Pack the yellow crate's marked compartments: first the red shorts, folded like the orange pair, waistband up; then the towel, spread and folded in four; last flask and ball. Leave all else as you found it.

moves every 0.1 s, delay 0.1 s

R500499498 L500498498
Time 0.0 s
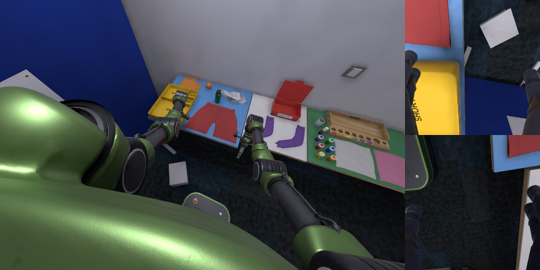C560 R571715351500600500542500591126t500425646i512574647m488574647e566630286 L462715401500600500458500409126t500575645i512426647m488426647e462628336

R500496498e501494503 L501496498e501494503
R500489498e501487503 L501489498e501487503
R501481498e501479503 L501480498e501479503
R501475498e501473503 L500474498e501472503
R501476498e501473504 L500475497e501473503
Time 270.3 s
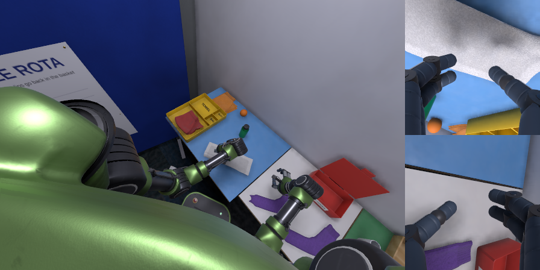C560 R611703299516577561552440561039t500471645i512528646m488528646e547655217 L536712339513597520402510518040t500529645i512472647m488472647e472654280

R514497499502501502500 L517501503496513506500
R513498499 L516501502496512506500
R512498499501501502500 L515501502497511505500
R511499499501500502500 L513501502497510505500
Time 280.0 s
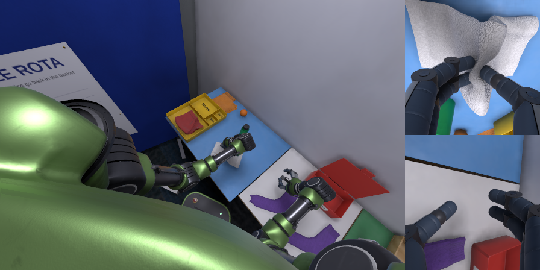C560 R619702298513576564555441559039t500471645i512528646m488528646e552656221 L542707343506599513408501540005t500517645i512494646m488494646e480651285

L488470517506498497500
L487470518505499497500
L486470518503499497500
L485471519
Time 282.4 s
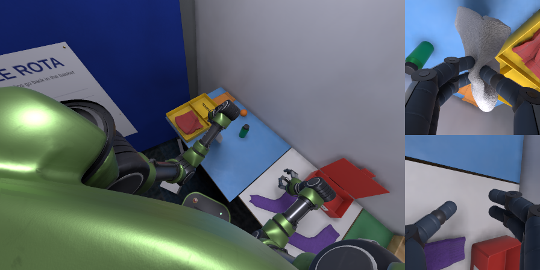C560 R619702298513576564554441559039t500471645i512528646m488528646e552656221 L522674370516596521407507536005t500517645i512494646m488494646e475651292

hold
hold
hold
hold
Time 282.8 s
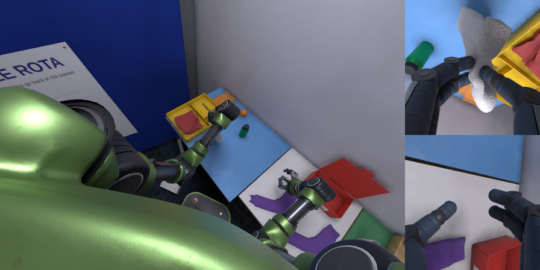C560 R619702298513576564554441559039t500471645i512528646m488528646e552656221 L522674370516596521407507536005t500517645i512494646m488494646e475651292

hold
hold
hold
hold
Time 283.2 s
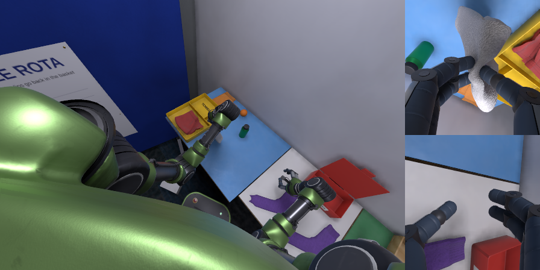C560 R619702298513576564554441559039t500471645i512528646m488528646e552656221 L522674370516596521407507536005t500517645i512494646m488494646e475651292

hold
hold
hold
hold
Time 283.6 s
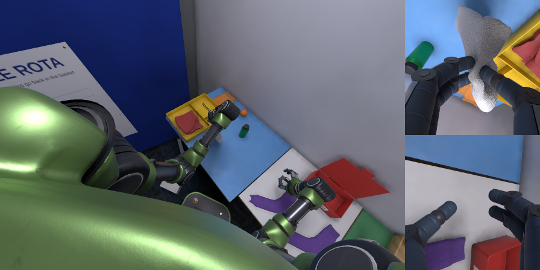C560 R619702298513576564554441559039t500471645i512528646m488528646e552656221 L522674370516596521407507536005t500517645i512494646m488494646e475651292

hold
hold
hold
hold
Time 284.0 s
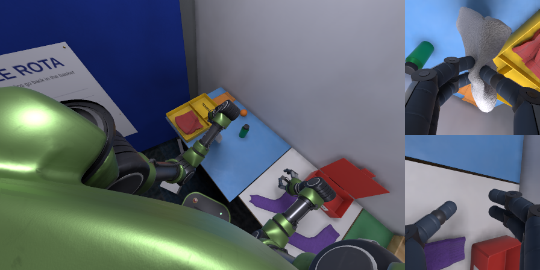C560 R619702298513576564554441559039t500471645i512528646m488528646e552656221 L522674370516596521407507536005t500517645i512494646m488494646e475651292

hold
hold
hold
hold
